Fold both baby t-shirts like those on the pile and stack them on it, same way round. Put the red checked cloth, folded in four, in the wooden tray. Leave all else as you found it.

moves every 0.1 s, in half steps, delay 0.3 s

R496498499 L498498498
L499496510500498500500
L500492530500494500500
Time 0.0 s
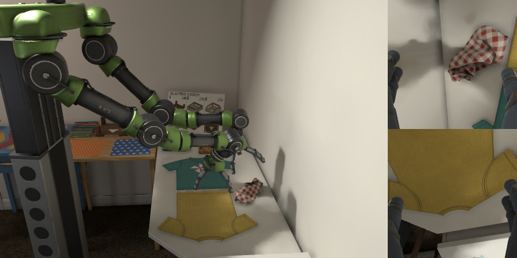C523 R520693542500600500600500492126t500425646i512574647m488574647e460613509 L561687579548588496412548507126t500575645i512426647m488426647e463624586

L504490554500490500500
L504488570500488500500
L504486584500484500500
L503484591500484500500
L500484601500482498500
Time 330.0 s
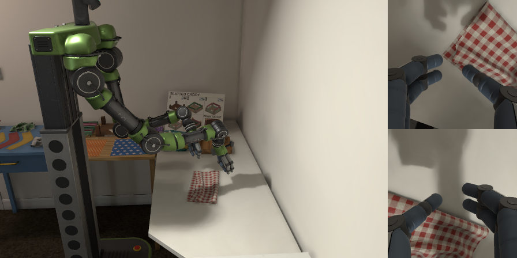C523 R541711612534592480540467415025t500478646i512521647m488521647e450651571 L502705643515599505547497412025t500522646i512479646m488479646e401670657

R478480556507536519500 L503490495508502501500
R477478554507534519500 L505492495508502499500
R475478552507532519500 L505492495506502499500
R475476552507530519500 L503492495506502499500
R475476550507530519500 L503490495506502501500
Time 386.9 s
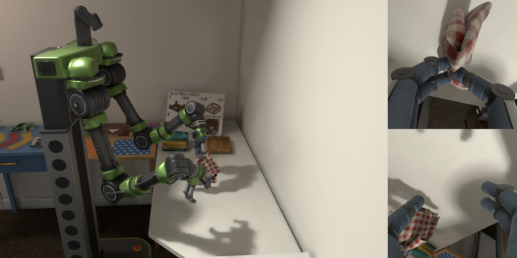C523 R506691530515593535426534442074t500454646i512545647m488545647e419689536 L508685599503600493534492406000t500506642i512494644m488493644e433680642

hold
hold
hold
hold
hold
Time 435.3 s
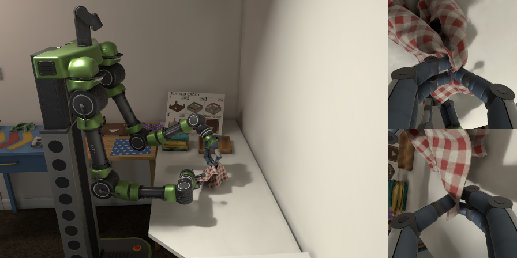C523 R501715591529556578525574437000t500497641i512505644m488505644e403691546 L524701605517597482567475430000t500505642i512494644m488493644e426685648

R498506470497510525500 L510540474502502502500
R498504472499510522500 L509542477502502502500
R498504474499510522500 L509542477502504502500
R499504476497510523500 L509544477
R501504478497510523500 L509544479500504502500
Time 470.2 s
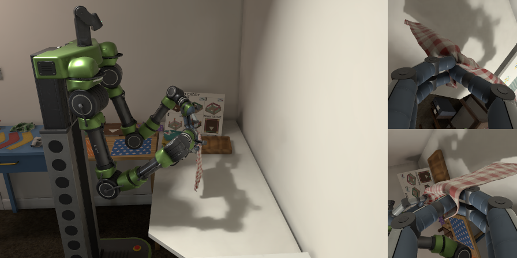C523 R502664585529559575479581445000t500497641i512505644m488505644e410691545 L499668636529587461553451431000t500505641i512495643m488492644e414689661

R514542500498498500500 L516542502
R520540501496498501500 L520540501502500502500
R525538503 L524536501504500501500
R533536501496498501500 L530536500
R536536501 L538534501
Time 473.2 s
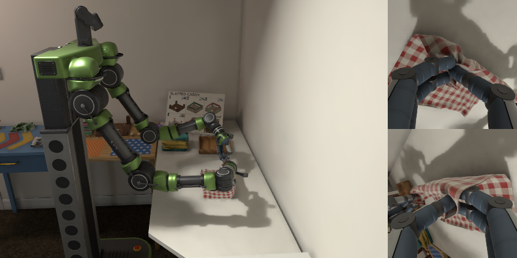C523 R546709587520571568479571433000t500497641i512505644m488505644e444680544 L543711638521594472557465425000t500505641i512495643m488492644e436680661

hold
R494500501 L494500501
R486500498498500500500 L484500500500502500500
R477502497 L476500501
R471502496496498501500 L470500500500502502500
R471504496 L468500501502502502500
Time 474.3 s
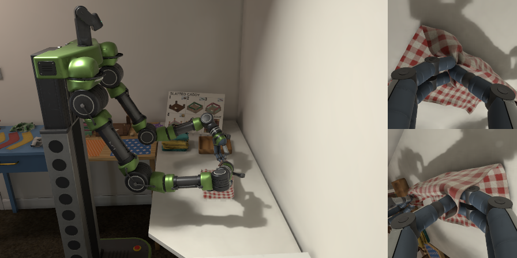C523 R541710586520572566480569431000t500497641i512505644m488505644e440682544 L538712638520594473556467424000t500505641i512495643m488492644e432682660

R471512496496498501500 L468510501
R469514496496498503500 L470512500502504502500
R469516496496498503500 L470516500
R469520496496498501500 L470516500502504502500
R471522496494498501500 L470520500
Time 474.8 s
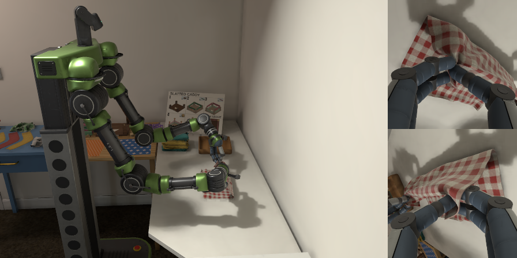C523 R535712586518574565480567429000t500497641i512505644m488505644e435684544 L532713638518595474554468422000t500505641i512495643m488492644e428684660

R469524496 L469520498502504502500
R475518497 L476518499502502502500
R484512498
R492504499498500500500 L492504499
L496500501
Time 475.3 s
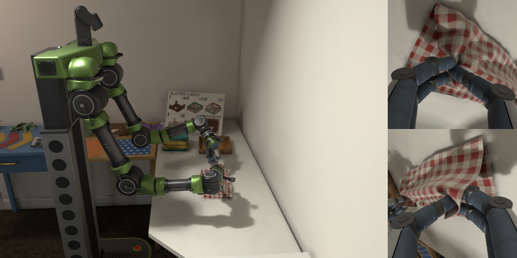C523 R529716585517576563480565426000t500497641i512505644m488505644e430686544 L527717638517595475552469421000t500505641i512495643m488492644e423686660

hold
hold
R488504498498498500500 L486504500502504502500
R477510497496496501500 L476510499504508501500
R471514496 L467514499507512503500
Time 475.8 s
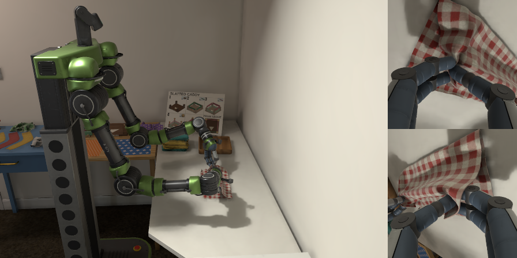C523 R528718585517577562480564426000t500497641i512505644m488505644e428686544 L525719638516596475552470420000t500505641i512495643m488492644e421686660

R469516496494496501500 L467514499507512503500
R471516498494496503500 L469514498507512503500
R473514498494496503500 L473514498505512503500m500517492
R478512499494496501500 L476514499505512503500
R480512499494496501500 L478512499505514503500t500482489
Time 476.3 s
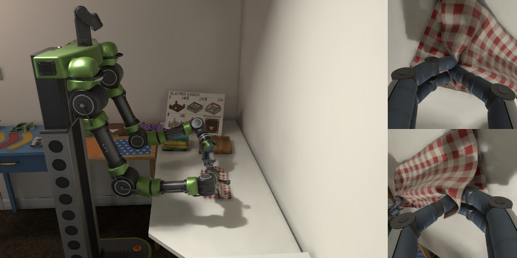C523 R523721584515578560481562424000t500497641i512505644m488505644e426687545 L520721638513597477548474416000t500505641i512495643m488492644e419687659

R480510499494496501500 L480512499507514503500
R482508499494496501500 L482510499507512503500
R484508498494496501500 L484510498507512503500
R486508500494498501500 L486510500507512503500
R488508500494498501500 L488510500506512501500
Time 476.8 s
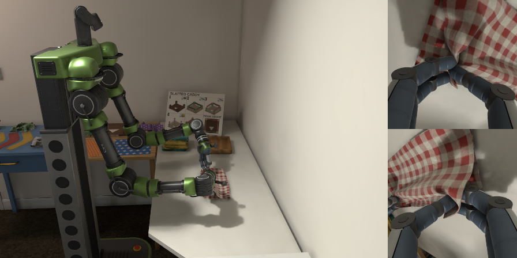C523 R519723584512581557483559421000t500497641i512505644m488505644e423688545 L516724638509598480541478411000t500505641i512495643m488492644e418688659

R490506499494498501500 L490508501506512501500
hold
R496500501496498501500 L496502501
hold
R498498500
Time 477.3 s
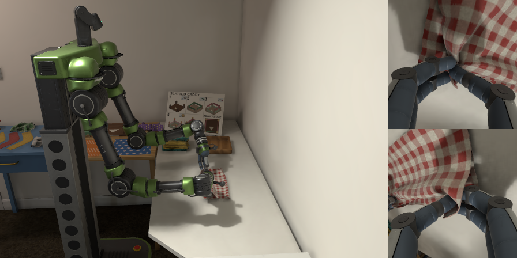C523 R517725584511583554484555418000t500497641i512505644m488505644e422688545 L513726637506598484533482407000t500505641i512495643m488492644e418688659

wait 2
Rt500513493i500489495m500489495 L498498500500502500500t500486493i500510495m500514494
Rt500510495i500491496m500491496 Lt500488494i500508496m500512495
R498498498498500500500t500506498i500495498m500495498 L498500500502502502500t500493497i500504498m500508497
Rt500495502i500504501m500504501 Lt500504501i500495501m500498500
R498498498t500488504i500510502m500509502 L496500501t500511504i500489503m500492502
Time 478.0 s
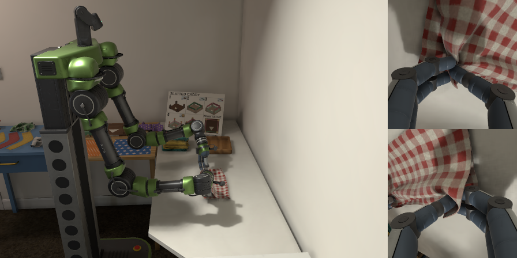C523 R517725584510584553484554417000t500497641i512505644m488505644e422688545 L513726637506599484532483407000t500505641i512495643m488492644e419687659

R498498498498500500500t500487504i500510502m500510502 L496500501502502500500t500513504i500489503m500491502
R495498497t500487503i500511502m500511502 L496498499502502500500t500514503i500489502m500489502
R495498497496502503500t500493501i500506501m500506501 L498498498t500507501i500494501m500494501
R495498497t500494501i500506501m500506501 L498498498502502502500t500506500i500494500m500494500
R497498494t500496500i500504500m500504500 L498498500i500495500m500496500
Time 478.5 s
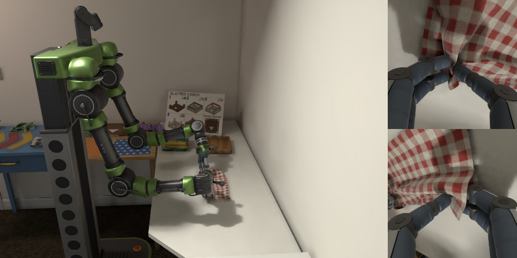C523 R517725584510585553484553417007t500488644i512512646m488512646e422688545 L513727638505599485531484406009t500513644i512487646m488487646e419687659

R495496491i500504500 L498494500502502502500t500504500i500495500m500495500
R494494485t500497500i500504500m500503500 L498488500504502499500t500504500i500496500m500496500
R493488479500502500500 L498478500504502499500i500497500m500497500
R492486471t500497500i500503500m500503500 L496470501504502499500t500503500i500497500m500496500
R491482463500504500500t500498500 L498462500502504502500m500497500
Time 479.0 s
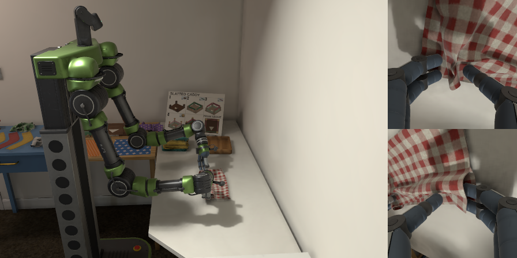C523 R516725583510585551483552416025t500478646i512520647m488520647e421689545 L512727637504599486530486406028t500523645i512478646m488478647e420687658

R490480459t500497500i500502500m500503500 L496460501502504502500t500503500i500497500m500497500
R490476457500504500500 L498462500502504502500i500497500m500498500
R490478461t500499500 L498468500i500498500
R492482473i500501500 L498480500502502500500
L498488500
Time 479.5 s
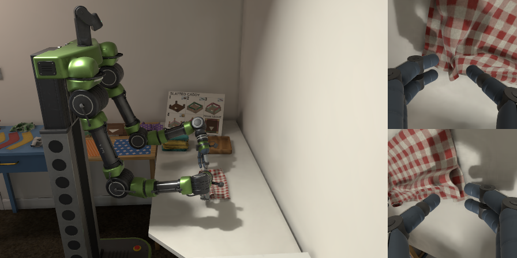C523 R515722577510585551482552417032t500475646i512524647m488524647e420689544 L512721638503599489528488405037t500527645i512474647m488474647e421687658

hold
R498498498
hold
hold
hold
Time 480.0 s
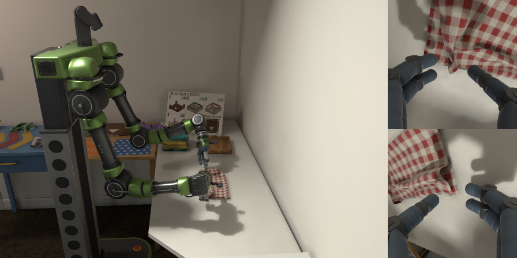C523 R514720571511585551480552417034t500474646i512525647m488525647e419689543 L512717638503599490527489404040t500529645i512472647m488472647e422686658

R493488491498508500500t500498500i500503500m500503500 L499496496502502502500t500502500i500498500m500498500
R485478480496514501500t500496500i500504500m500504500 L503492492504504501500t500504500i500496500m500496500
R478468471494520503500t500495500i500505500m500505500 L510488484506506501500i500496500m500496500
R471464468496522503500t500497500i500503500m500503500 L513488476506508501500t500504500i500496500m500496500
R467460468497522505500t500496500i500504500m500505500 L518488469506508501500t500503500i500497500m500496500
R461458469497522505500 L521488463506508501500t500504500i500496500m500496500
R460456471497522505500t500495500i500505500m500505500 L523490460506508501500i500496500m500496500
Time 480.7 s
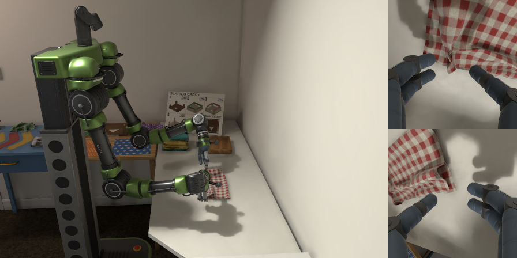C523 R512717569513586549475550417041t500471646i512528647m488528647e416690543 L513716637502600492526491404045t500532645i512469647m488470647e424686658

R458458474499524504500m500503500 L522492458506510501500t500504500i500496500m500496500
R458460476499524506500t500494500i500506500m500505500 L521494461506510501500t500504500i500496500
R461464479499522506500t500497500i500504500m500503500 L521494463506510501500t500504500i500496500m500496500
R463468483499522504500t500494500i500506500m500506500 L518496467504508501500
R466470487500522500500t500497500i500503500m500504500 L516498467504508499500t500503500i500497500m500497500
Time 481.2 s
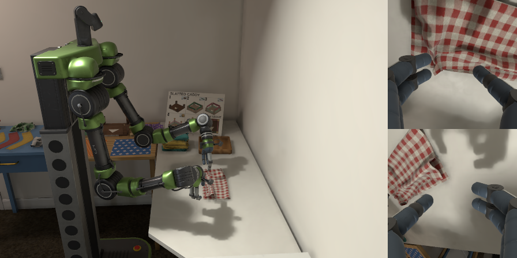C523 R505709562518588544461548421051t500465646i512534647m488534647e407691545 L517714629501600496520496402055t500536645i512465647m488464647e430683655

R466472489500522500500t500493500i500507500m500507500 L514502472502506500500
R466474491502520498500t500496500i500504500m500504500 L514504472504508499500t500503500i500497500m500497500
R466474491502520498500t500493500i500507500m500507500 L512506472t500502500i500498500m500498500
R466476491502520498500t500496500i500504500m500504500 L512508472504508499500t500502500i500497500m500497500
R467478493502522500500t500493500i500507500m500507500 L510508472502508500500i500498500
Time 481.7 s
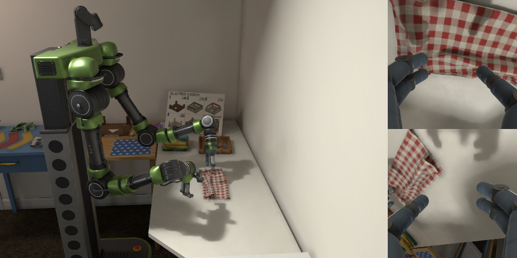C523 R498703559523588541448546428064t500459646i512540647m488540647e398692547 L521714622500600499514500401064t500541645i512460647m488461647e436680651

R467480495502522500500t500496500i500504500m500504500 L510510474504508499500t500502500i500497500m500497500
R467482499502522498500t500493500i500507500m500507500 L509514475504508499500t500502500i500498500m500498500
R468482501502520498500 L509514477504506499500
R476486501 L506508483
L503504492
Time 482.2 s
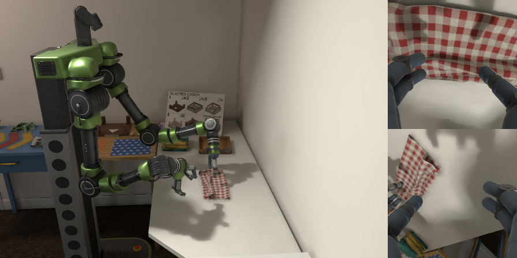C523 R492698557530588538438548437080t500450646i512548647m488548647e389691550 L524716617500600502509502400069t500543645i512457647m488457647e440678648

L499500496500502500500
hold
L498500500
hold
L500500502
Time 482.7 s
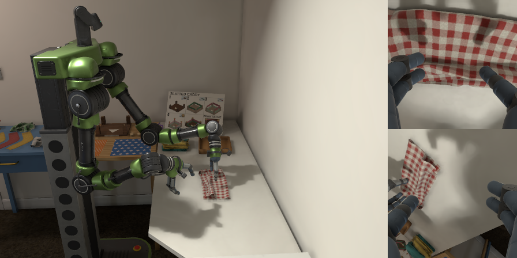C523 R488696557534587536434549444090t500446646i512553647m488553647e382690552 L526718614500600504506504400072t500545645i512456647m488456647e441676647

L502504502
L506510501
L508516501
L510518503
L508522503
L506524501
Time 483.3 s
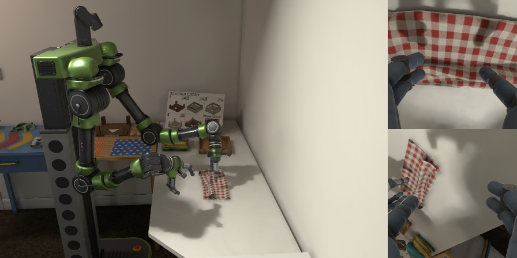C523 R488696557534587536434549443090t500446646i512553647m488553647e382690552 L526719614499600504505504400072t500545645i512456647m488456647e442676647

L504526501
L502526500
L500526500
L500522500
L498520500
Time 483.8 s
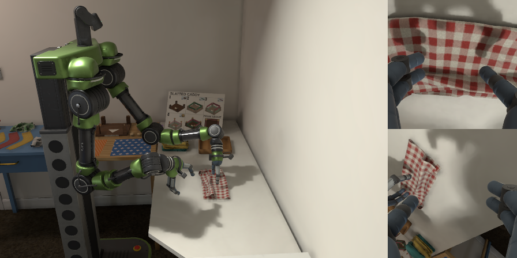C523 R488696557534587536434549443090t500446646i512553647m488553647e382690552 L528723614499600504505504400072t500545645i512456647m488456647e443675647

L498514500
hold
hold
hold
hold
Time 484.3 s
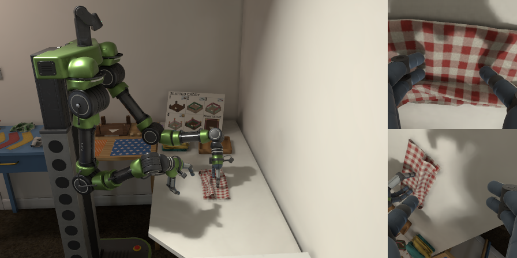C523 R488696557534587536434549443090t500446646i512553647m488553647e382690552 L528728614499600504505504400072t500545645i512456647m488456647e443675647

L498500502
L498504502
L498508502
L498508500
L498508500
L498510502
L498508502500500500500
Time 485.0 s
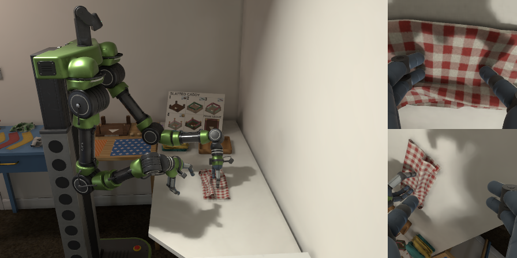C523 R488696557534587536434549443090t500446646i512553647m488553647e382690552 L528729614500600504505504400072t500545645i512456647m488456647e443675647

hold
Lt500501501
hold
Lt500496500i500502500m500502500
L496506501t500490500i500507500m500507500
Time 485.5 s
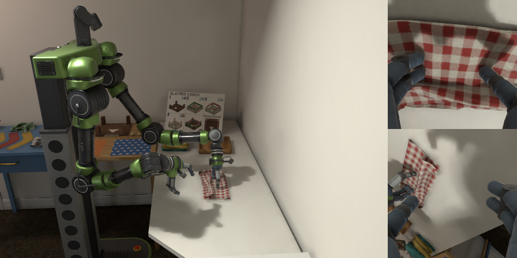C523 R488696557534587536434549443090t500446646i512553647m488553647e383690552 L528730614500600502505502400071t500544645i512456647m488456647e443675647

Lt500481498i500514499m500514499
Lt500471494i500522497m500522497
L496506503504498501500t500470491i500524495m500524495
Lt500481495i500518497m500518497
Lt500493499i500509499m500509499
L498500500502500500500t500508504i500496502m500496502
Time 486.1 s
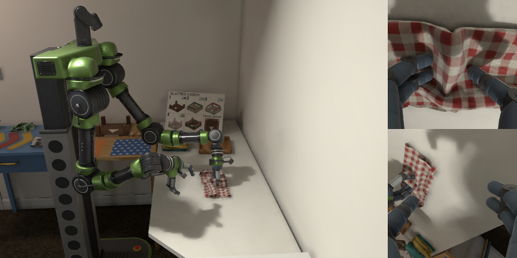C523 R488696556534587536434549443090t500446646i512553647m488553647e383690552 L528730614500600503505503400035t500523642i512472645m488471645e443675647

Lt500518506i500488503m500489503
Lt500519506i500486504m500486504
L498500500502500500500t500512504i500490503m500490503
L498504500t500509503i500494502m500494502
L496508501t500501501i500501500m500502500
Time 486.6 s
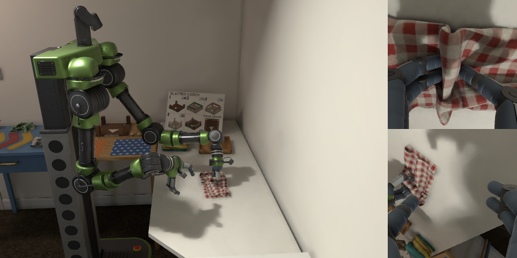C523 R488696556534587536434549443090t500446646i512553647m488553647e382690552 L528730614500600504506504400025t500520642i512478645m488478645e443675646

Lt500493499i500508498m500508498
Lt500487497i500513497m500513497
L496508503t500485495i500514496m500514496
Lt500491497i500509498m500509498
Lt500498500i500503500m500504500
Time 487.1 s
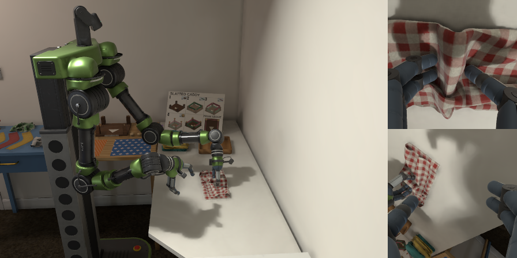C523 R488696557534587536434549443090t500446646i512553647m488553647e383690552 L528730614500600505506505400031t500523644i512475646m488475646e443675646

Lt500503503i500499502m500499502
Lt500504503i500497502
Lt500504503i500497502m500497502
Lt500502502i500499501m500499501
L498504500502500500500t500500501i500501501m500501501
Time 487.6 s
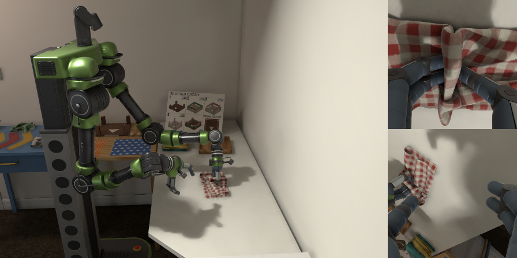C523 R488696557534587536434549443090t500446646i512553647m488553647e383690552 L528730614500600505506505400011t500513642i512485644m488485644e443675646

L498504500504500501500t500496499i500505499m500504499
Lt500489496i500511497m500511497
L498504500504500501500t500481490i500517493m500517493
L496502501504500499500t500481490i500517493m500517493
L496502501504500499500t500483491i500515494m500516494
L496502501504500499500t500483491
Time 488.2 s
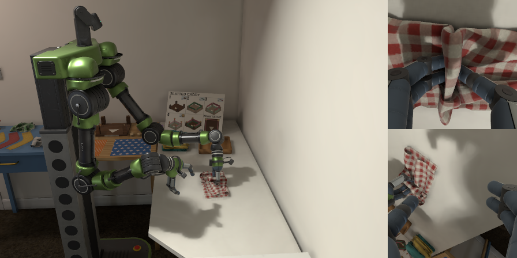C523 R488696557534587536434549443090t500446646i512553647m488553647e383690552 L528730614499600507506507400005t500510642i512487644m488487644e443675646

L498504500
Lt500482490i500515493m500516493
hold
hold
hold
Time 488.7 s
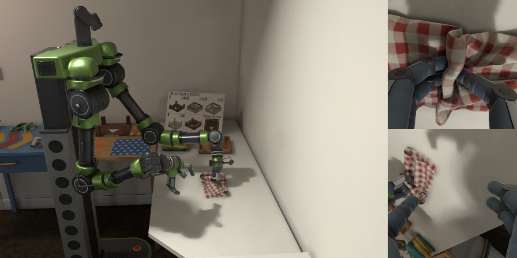C523 R488696557534587536434549443090t500446646i512553647m488553647e382690552 L528730614500600509506509401000t500507641i512491644m488491644e443675645

hold
L498496500
L496490501
L496484503
L496478503498502500500
L498472502t500482490
L498468502
L498464502498500500500
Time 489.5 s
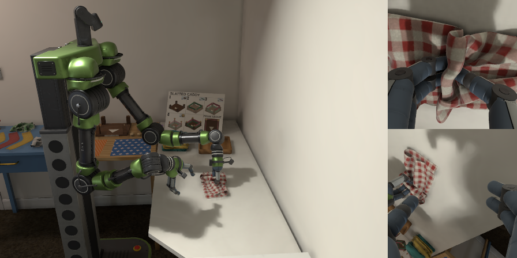C523 R488696557534587536434549443090t500446646i512553647m488553647e383690552 L528729614499600510506510401000t500506641i512491644m488491644e443675645

L498462502496500501500
L498460502
L498458502496500501500
L498456502
L496454503496500499500
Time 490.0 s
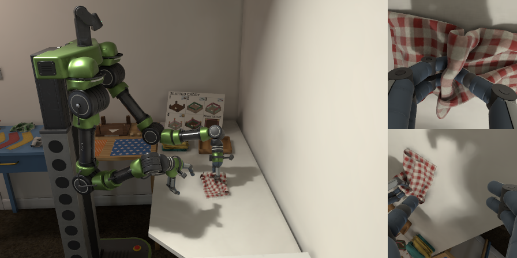C523 R488696557534587536434549443090t500446646i512553647m488553647e382690552 L528723614499600508505508400000t500506641i512491644m488491644e444675646

L498454502496498499500
L497452505496498501500
L499452504496496501500
L499452504494496501500
L499454504
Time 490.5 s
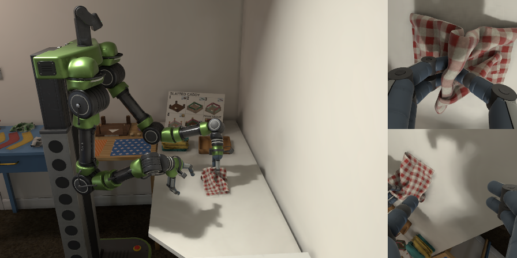C523 R488696557534587536434549443090t500446646i512553647m488553647e382690552 L528714614500600505506505400000t500506641i512491644m488491644e444674646

L499454506496498499500
L497456508496496499500
L497458508496496499500
L497462510496494501500
L498464512496492501500t500482490
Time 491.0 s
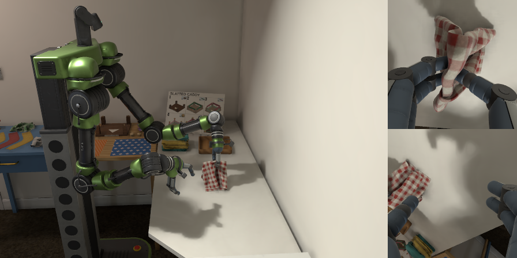C523 R488696557534587536434549443090t500446646i512553647m488553647e382690552 L528705615500600502508502400000t500506641i512491644m488491644e446673647

L498466516496490501500
L497468519496490501500
L497472519496490499500
L497476519498492498500i500516493
L496480517498492500500
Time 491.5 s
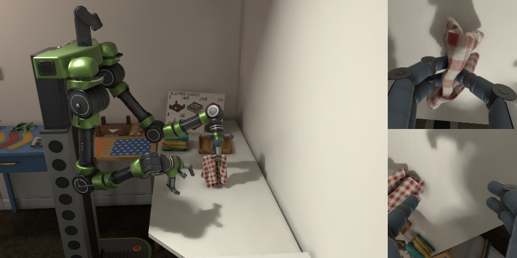C523 R488696557534587536434549443090t500446646i512553647m488553647e382690552 L528697617500600499513499401000t500506641i512491644m488491644e446673648

L498482514498494500500
L497488510
hold
hold
hold
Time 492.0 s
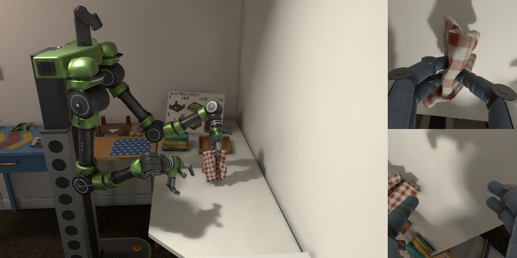C523 R488696557534587536434549443090t500446646i512553647m488553647e382690552 L528693621500600497518497402000t500506641i512492644m488491644e446673650

hold
L498498500
hold
hold
hold
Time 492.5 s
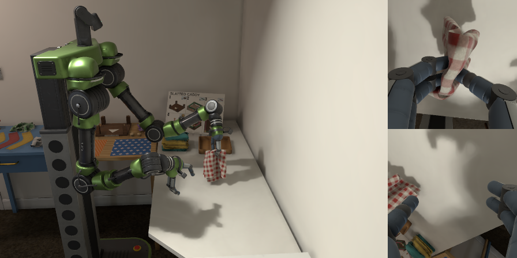C523 R488696557534587536434549443090t500446646i512553647m488553647e382690552 L528693621500600497519497402000t500506641i512492644m488491644e446673650

hold
hold
hold
hold
hold
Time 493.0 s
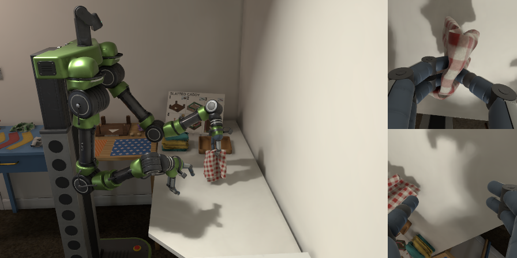C523 R488696557534587536434549443090t500446646i512553647m488553647e382690552 L528693621500600497519497402000t500506641i512492644m488491644e446673650

L497496508500498500500
L494494515500494498500
L493492523500492498500
L491492525498492498500
L492490529498492500500
L490490532498490500500
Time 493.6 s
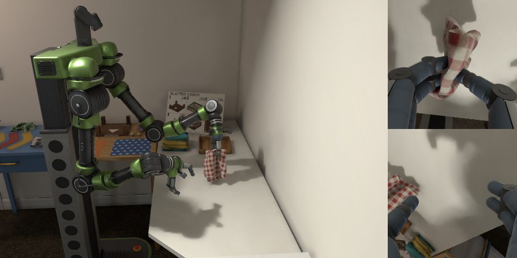C523 R488696557534587536434549443090t500446646i512553647m488553647e382690552 L528692622500600497520497402000t500506641i512492644m488491644e446673651

L491490534498490498500
L491490536498490498500
L491488538498488498500
L493488539498488500500
L493488539498488498500
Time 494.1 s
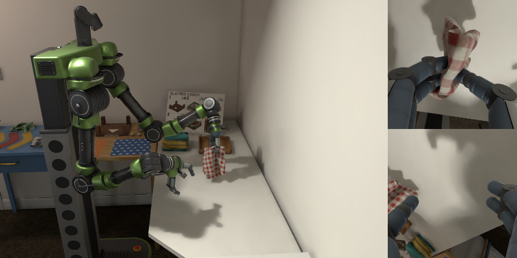C523 R488696557534587536434549443090t500446646i512553647m488553647e382690552 L526691628501600496526496403000t500506641i512492644m488491644e444675653

L494488541498486498500
L494488543498486498500
L494488545498486498500
L495488547498486498500
L495488547498484498500
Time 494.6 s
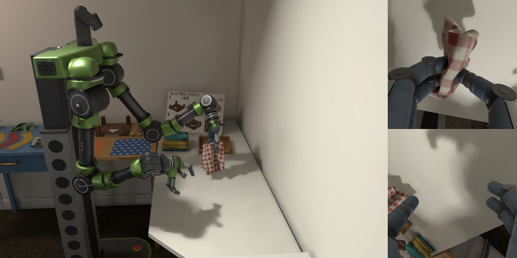C523 R488696557534587536434549443090t500446646i512553647m488553647e382690552 L525689635502600494534494406000t500506641i512492644m488491644e443676656

L495488549498484498500t500481490
L497488549498484498500
L497488551498484498500
L499488551498484498500t500481489m500517492
L499490553498482498500i500517492
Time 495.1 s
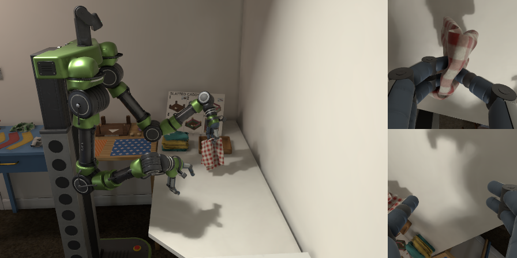C523 R488696557534587536434549443090t500446646i512553647m488553647e382690552 L525687645504600493543492410000t500506641i512492644m488491644e441677660

L500490555498482498500
L500490557498482498500
L500490557498482498500
L500492557498482498500
L502492556498480498500
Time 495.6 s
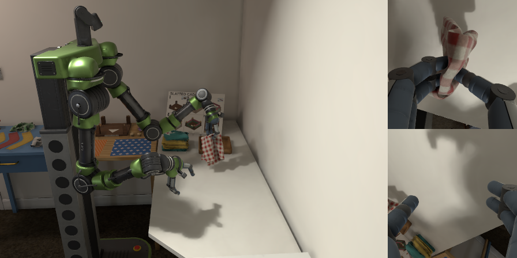C523 R488696557534587536434549443090t500446646i512553647m488553647e382690552 L525685655506599492554490416000t500506641i512492644m488491644e440678664

L502494556498480498500
L502494558497480496500
L504496558498480498500
L504496560498478498500
L510496559500478498500
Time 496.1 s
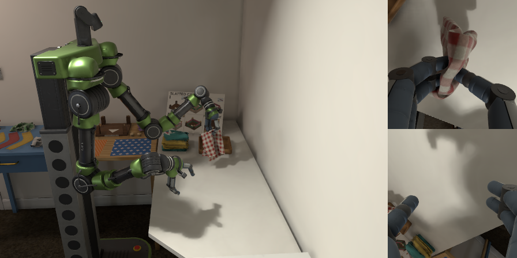C523 R488696557534587536434549443090t500446646i512553647m488553647e382690552 L525683667508599491564488424000t500506641i512492644m488491644e439677669

L513496561500478498500
L517498560500478498500
L521498562500478500500
L523498559500478500500
L527496561500476500500
